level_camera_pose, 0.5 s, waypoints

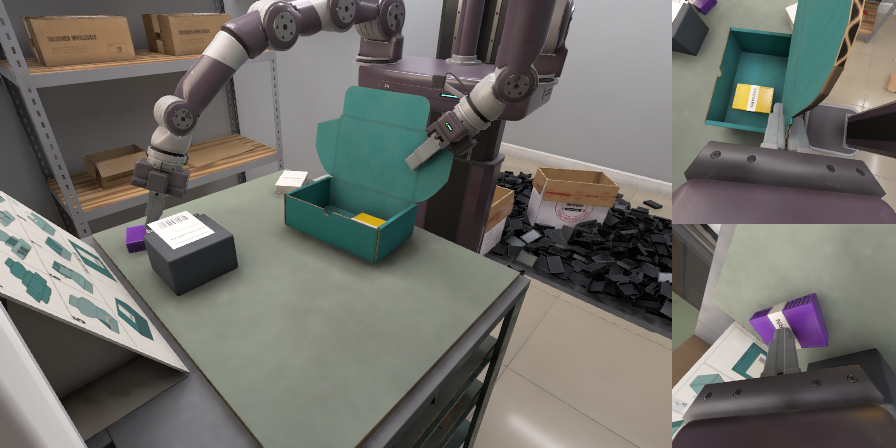R -375 397 665, -31 91 -27, 93 36 13, 0. L 162 282 720, -61 75 26, 59 21 78, 7. Base. Camera 449, 0 51 86, 100 -1 0
R406599416469591473593536513000 L541571430439575526559521578007 B500500500

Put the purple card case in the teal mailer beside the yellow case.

R412600423469591473593535512000 L540571430439575526559521578000
